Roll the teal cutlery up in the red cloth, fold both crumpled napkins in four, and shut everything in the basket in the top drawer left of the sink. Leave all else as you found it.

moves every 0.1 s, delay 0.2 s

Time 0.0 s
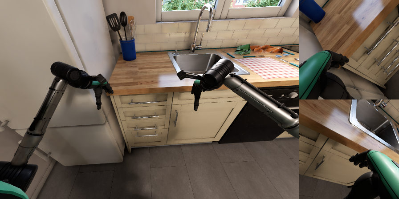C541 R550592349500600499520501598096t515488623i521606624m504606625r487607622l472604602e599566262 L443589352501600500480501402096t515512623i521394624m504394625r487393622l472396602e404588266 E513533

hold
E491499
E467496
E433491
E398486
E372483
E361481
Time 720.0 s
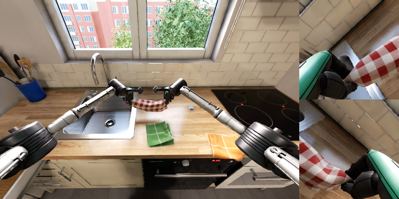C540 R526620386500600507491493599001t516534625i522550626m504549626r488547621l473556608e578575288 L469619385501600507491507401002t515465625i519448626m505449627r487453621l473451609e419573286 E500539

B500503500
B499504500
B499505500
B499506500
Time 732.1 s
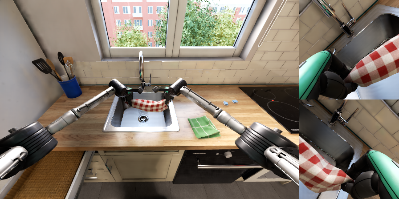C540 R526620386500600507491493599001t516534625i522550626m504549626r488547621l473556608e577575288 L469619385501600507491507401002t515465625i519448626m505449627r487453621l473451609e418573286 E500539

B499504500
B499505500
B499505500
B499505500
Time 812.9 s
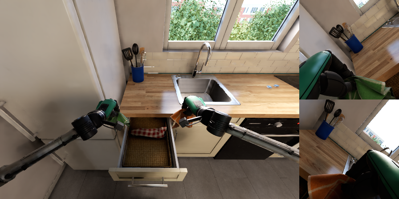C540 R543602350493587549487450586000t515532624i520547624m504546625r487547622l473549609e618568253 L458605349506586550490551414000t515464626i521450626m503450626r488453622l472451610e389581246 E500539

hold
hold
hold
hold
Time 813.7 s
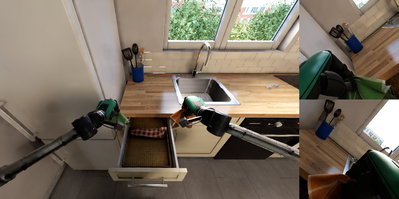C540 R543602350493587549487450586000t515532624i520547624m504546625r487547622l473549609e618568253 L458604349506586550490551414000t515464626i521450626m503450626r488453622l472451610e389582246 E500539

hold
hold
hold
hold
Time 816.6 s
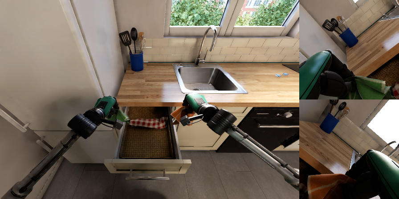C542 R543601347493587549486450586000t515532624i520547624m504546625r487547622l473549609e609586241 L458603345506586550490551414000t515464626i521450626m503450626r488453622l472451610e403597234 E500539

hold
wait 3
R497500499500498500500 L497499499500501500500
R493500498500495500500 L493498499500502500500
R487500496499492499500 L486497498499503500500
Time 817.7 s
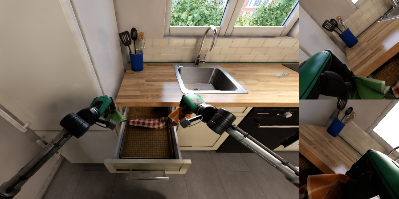C542 R539601345490587548479451585000t515532624i520547624m504546625r487547622l473549609e610584243 L454602345508587550487550414000t515464626i521450626m503450626r488453622l472451610e397592232 E500539

R477499493498484500500 L475494496499505501500
R477499493499484499500 L475494496499505501500
R477499494499485499500 L476494496498505500500
R476499494498485500500 L476494495498505500500
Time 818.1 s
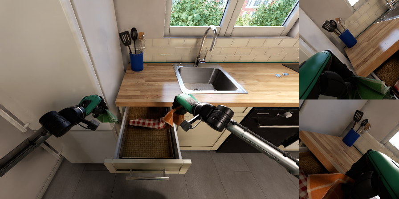C542 R529600342479588542459453578000t515532624i520547624m504546625r487547622l473549609e612580247 L443599343511587548480549415000t515464626i521450626m503450626r488453622l472451610e386581228 E500539

R476498494498484500500 L475493495499505500500
R474499494498484499500 L475494495499505500500
R472499494498484499500 L476494495499505500500
R468500495498485499500 L476494495499505501500
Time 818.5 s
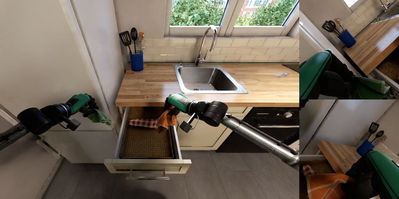C542 R519600340472589535443455569000t515532624i520547624m504546625r487547622l473549609e612577253 L433597340514588545474547416000t515464626i521450626m503450626r488453622l472451610e377565225 E500539

R466500496499485498500 L475494495499504501500
R464501496499485498500 L475494495499504500500
R464500496499484498500 L474494495499504500500
R464500495499484498500 L474494495499504500500e503508487
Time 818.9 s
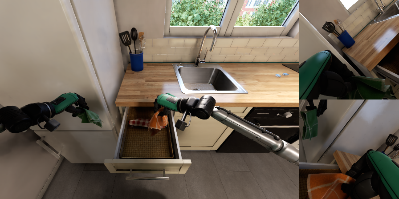C542 R508600338468591527430458558000t515532624i520547624m504546625r487547622l473549609e607577262 L425595339516588544468547417000t515464626i521450626m503450626r488453622l472451610e373552221 E500539

R464500496499485498500 L474494495499504501500
R464501496499485498500 L475494494499504500500
R463500496499485498500 L474494494499504500500
R463500495499485498500 L474494494499504500500
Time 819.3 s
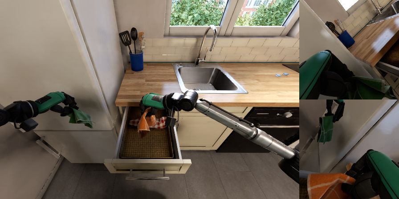C542 R491600335465592517416461539000t515532624i520547624m504546625r487547622l473549609e597577272 L413592336519589541463545419000t515464626i521450626m503450626r488453622l472451610e374554216 E500539

R463500496499485498500 L475493495499504501500
R464501496499486498500 L478494495499504501500
R465500497499487498500 L481495495499503500500
R466501498500490497500 L487497497500502500500
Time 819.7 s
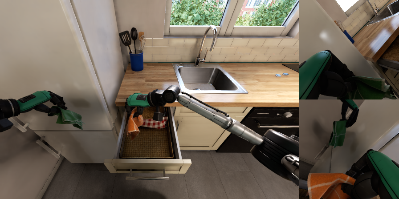C542 R476600333465593508409464521000t515532624i520547624m504546625r487547622l473549609e585577282 L403589333521590539459544420000t515464626i521450626m503450626r488453622l472451610e376559213 E500539

R468501498500492497500 L492498499
R469501498500494497500e470492512
R470501499500495498500e470491510
R471502500500495498500
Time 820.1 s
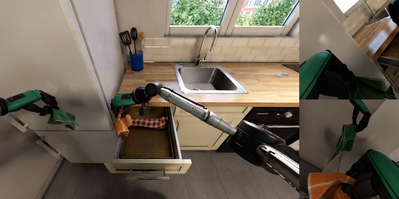C542 R462601331468595502405468506000t515532624i520547624m504546625r487547622l473549609e570576288 L397588332522590539456544422000t515464626i521450626m503450626r488453622l472451610e377561213 E500539

R473504499500496498500
R479509499501497498500 L500500499
R486514500501498499500
R493521500
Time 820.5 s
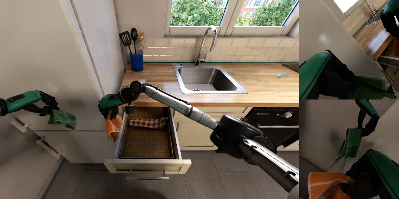C542 R450603331471596499404471500000t515532624i520547624m504546625r487547622l473549609e558573291 L397589332521590538456544422000t515464626i521450626m503450626r488453622l472451610e377561213 E500539

R497525500
R500525500
R500523500500500500500
R500517500
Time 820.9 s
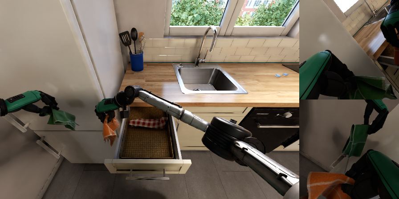C542 R446611331472596499404472497000t515532624i520547624m504546625r487547622l473549609e553575290 L397589332521590538456544422000t515464626i521450626m503450626r488453622l472451610e377561213 E500539

R499511500
R500505500
hold
hold
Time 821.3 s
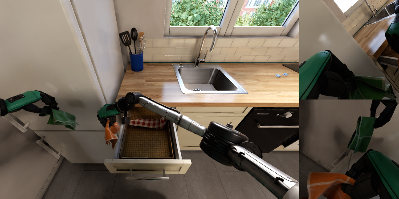C542 R446618331472596499404472497000t515532624i520547624m504546625r487547622l473549609e551578288 L397589332521590538456544422000t515464626i521450626m503450626r488453622l472451610e377561213 E500539

hold
hold
hold
L500499499
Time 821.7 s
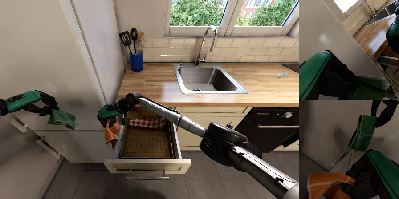C542 R446619331472596499404472498000t515532624i520547624m504546625r487547622l473549609e551578288 L397589332521590538456544422000t515464626i521450626m503450626r488453622l472451610e377561213 E500539

hold
hold
hold
hold
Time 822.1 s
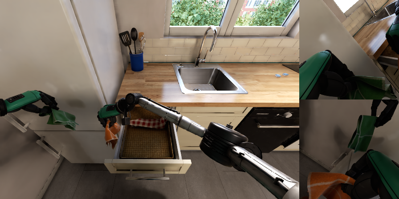C542 R446619331472596499404472498000t515532624i520547624m504546625r487547622l473549609e551578288 L397588332521590539456544422000t515464626i521450626m503450626r488453622l472451610e377561212 E500539

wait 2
R501502500 L500499499
R502506500500500501500
R505511500500500503500
R507515500500500505500 L501500500
R510517500500500505500
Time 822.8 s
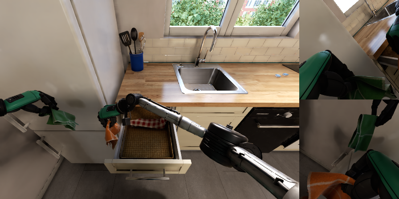C542 R446620331472596499404472497000t515532624i520547624m504546625r487547622l473549609e552579288 L397588332521590539456544422000t515464626i521450626m503450626r488453622l472451610e377561212 E500539

R513518500500500505500
R516516500500500506500
R519514500500500506500
R519512500500500506500
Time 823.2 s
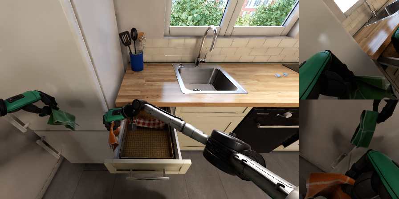C542 R450626331466594499406466498000t515532624i520547624m504546625r487547622l473549609e555584284 L397588332521590538456544422000t515464626i521450626m503450626r488453622l472451609e377561212 E500539

R520512500500500505500
R521512500500500505500e514508491
R521512500500500505500e514507492
R521511501500500504500
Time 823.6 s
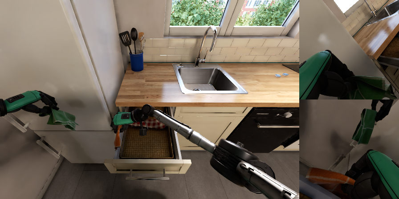C542 R457631331458591499409458498000t515532624i520547624m504546625r487547622l473549609e560589279 L397588332521590538456544422000t515464626i521450626m503450626r488453622l472451610e377561212 E500539

R521511500499500504500
R522510500499499504500
R522510499500499503500
R521511500500500503500
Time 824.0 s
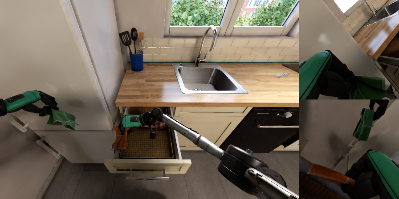C542 R465636331452588499412452498000t515532624i520547624m504546625r487547622l473549609e566592276 L397588332521590538456544422000t515464626i521450626m503450626r488453622l472451610e377561212 E500539

R521511500500500503500
R521511500
R521511500500500502500
R520511500500500502500
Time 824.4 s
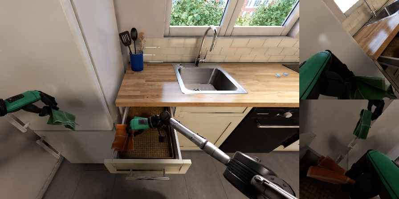C542 R474640331448586499415448498000t515532624i520547624m504546625r487547622l473549609e569594272 L397588332521590538456544422000t515464626i521450626m503450626r488453622l472451610e377561212 E500539

R521512500500500502500
R521511501500500502500
R520511500
R520510500
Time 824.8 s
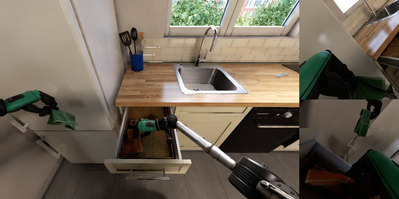C542 R481644331446584499416446498000t515532624i520547624m504546625r487547622l473549609e572595269 L397588332521590538456544422000t515464626i521450626m503450626r488453622l472451610e377561212 E500539

R520511500
R521511500
R521511500
R520510500
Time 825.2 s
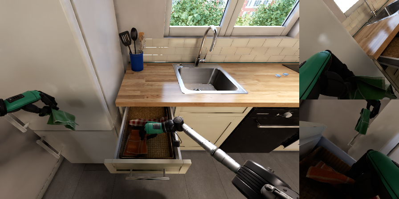C542 R491649331445583499417445498000t515532624i520547624m504546625r487547622l473549609e574596267 L397588332521590538456544422000t515464626i521450626m503450626r488453622l472451610e377561212 E500539

R520509500
R520508500e507497501
R519508500499500499500e507497501
R514505500
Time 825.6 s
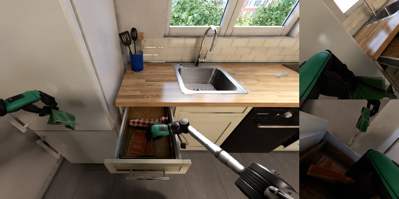C542 R499653331445583499417445498000t515532624i520547624m504546625r487547622l473549609e576596266 L397588332521590538456544422000t515464626i521450626m503450626r488453622l472451610e377561212 E500539

R508503500500500499500
R504501500
hold
hold
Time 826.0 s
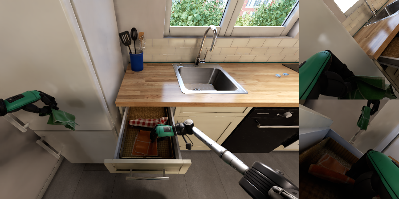C542 R505656331446584499416445498000t515532624i520547624m504546625r487547622l473549609e578596266 L397588332521590538456544422000t515464626i521450626m503450626r488453622l472451610e377561212 E500539

hold
Rt502518493i500491496m501497497r500502500l499503500
R500500500500500498500t501506498i501506501m500510501r500507500l497511501
R500500500500500496500t500492500i501519502m500526502r498527502l498521501
R501501501500500495500t500485501i501527502m500526501r499528501l500522500
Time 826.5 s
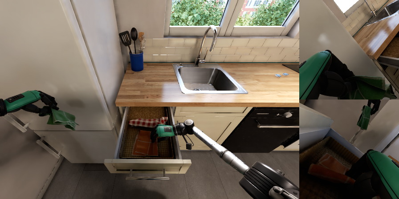C542 R505656331446584499416446498000t515532624i520547624m504547625r487548622l472550609e579595266 L397588332521590538456544422000t515464626i521450626m503450626r488453622l472451610e377561212 E500539

R501500500500499496500i500520500r501519500
R500500500500499496500i500512499m500507499r502506498l501508499
Ri500504499m500502499l501505499
Rr500500499
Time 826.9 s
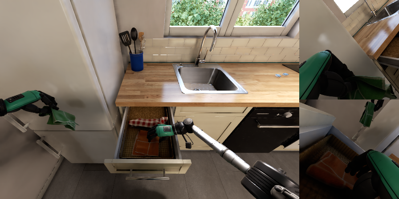C542 R506656332451587498413451497037t515521624i521572626m504574626r487576623l471573610e580595266 L397588332521590538456544422000t515464626i521450626m503450626r488453622l472451610e377561212 E500539

Rt500498500
hold
Rt500497500
hold
Rt500497501
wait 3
Rt500497500
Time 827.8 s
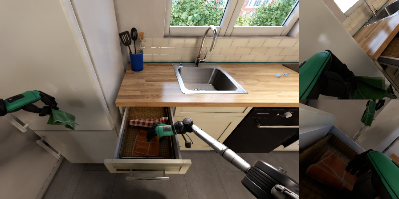C542 R506656332453588498412453497041t515519625i521575625m504575625r487576621l472577609e580594267 L397588332521590538456544422000t515464626i521450626m503450626r488453622l472451610e377561212 E500539

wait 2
R502500499500500498500t500496500
R503500499500500496500
R505498500501501493500
R507496500501501490500
R508492500500500488500t500499500
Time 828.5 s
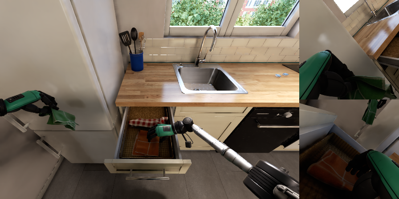C542 R507656331456590499410456497042t515518624i521575625m504575625r487576621l472577609e581594266 L397588332521590538456544422000t515464626i521450626m503450626r488453622l472451610e377561212 E500539

R507489499500500486500t500502500
R505485500500500486500
R504482500500500486500
R503479500500500488500e512483510
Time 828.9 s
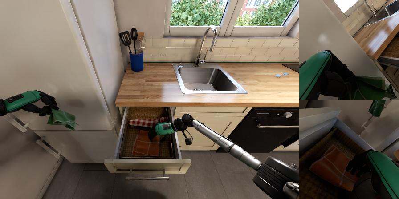C542 R510654331473596500404473498043t515517624i521575625m504575625r487576621l472577609e586591267 L397588332521590538456544422000t515464626i521450626m503450626r488453622l472451610e377561212 E500539

R502477499500500489500t500501500
R501476500500500491500
R500477500500500492500
R500482500500500494500
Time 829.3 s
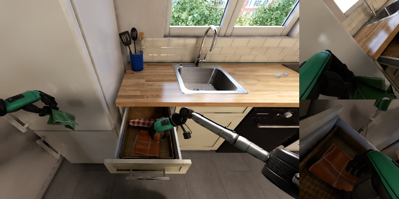C542 R512645331490599500401490498042t515518624i521575625m504575625r487576621l472577609e591584271 L397588332521590538456544422000t515464626i521450626m503450626r488453622l472451610e377561212 E500539

R500488500500500496500
hold
R500498500
hold
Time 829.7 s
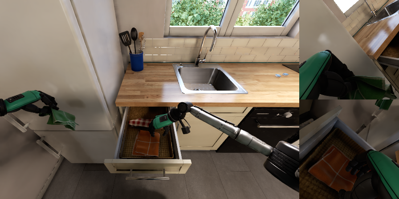C542 R512639331497600500400497498042t515518624i521575625m504575625r487576621l472577609e593581274 L397588332521590538456544422000t515464626i521450626m503450626r488453622l472451610e377561212 E500539

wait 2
R500502499500500499500t500503500i500497500m500497500r500497500l500496500
R500505498500501497500t500508500i500492500m500492500r500492500l500491500
R500510497500501494500t500512500i500488500m500488500r500488500l500487500
R501513496500502492500t500511500i500489500m500489500r500489500l500495500
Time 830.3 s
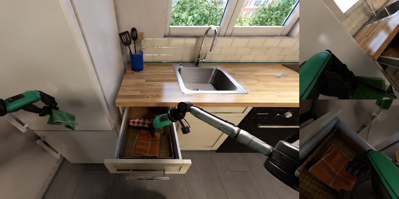C542 R512639331498600500400498498039t515520624i521573625m504573625r487574621l472575609e592580274 L397588332521590538456544422000t515464626i521450626m503450626r488453622l472451610e377561212 E500539

R501516494500502490500t500503499i500498499m500499499r500494500l500495500
R501517494500503490500t501510497i500494498m500497499r500497500l500497500
R500517494500502492500t500503500i500498500m500498500
R500516495500501494500t500504499i500497500m500498500
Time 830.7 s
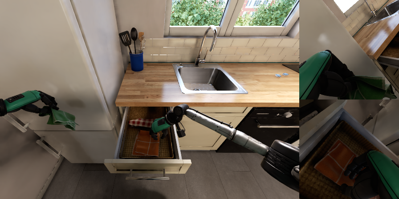C542 R513645329510600500400510500018t515530624i521563625m504564625r487562622l472566609e591581275 L397588332521590538456544422000t515464626i521450626m503450626r488453622l472451610e377561212 E500539

R500515496t501510497i500494499m500497499
R501514498t500498500i500501500m500501500
R500513498t500504500i500498500m500499500
R500511499501500500500t499493503i500503501m500500501
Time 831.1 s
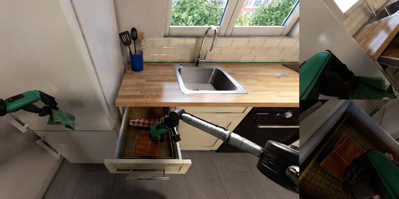C542 R513651328517599499401517502004t516539622i521557624m504560624r487561622l472563609e589582275 L397588332521590538456544422000t515464626i521450626m503450626r488453622l472451610e377561212 E500539

R500508499t500501500i500499500r500495500l500495500
R500505499t499496501i500502500r500499500l501500500
Ri500502501r500501500l500501500
Ri500502501
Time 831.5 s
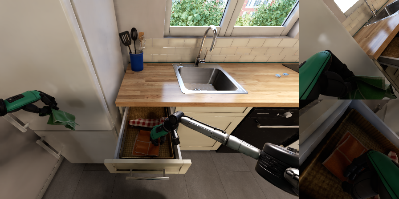C542 R513655327517599500401517502008t516536623i521559625m504561625r487559622l472561609e588584274 L397588332521590538456544422000t515464626i521450626m503450626r488453622l472451610e377561212 E500539

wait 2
R501500500
R501501500
R500502500
R500503500
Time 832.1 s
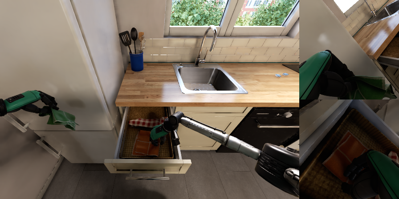C542 R513656327517599500401517502012t515534624i521561626m504561625r487561622l472563609e588584274 L397588332521590538456544422000t515464626i521450626m503450626r488453622l472451610e377561212 E500539

R500504500500501499500
R501504500
R500504500
R500504500499500500500
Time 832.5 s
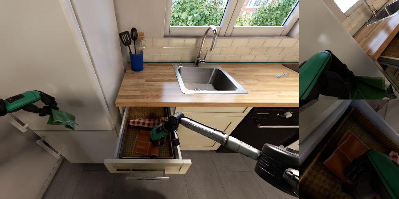C542 R513657327517598500402517502012t515534624i521561626m504560625r487561622l472563609e587584274 L397588332521590538456544422000t515464626i521450626m503450626r488453622l472451610e377561212 E500539

R500504500
R501503500
R501499500
R501499500m499502501
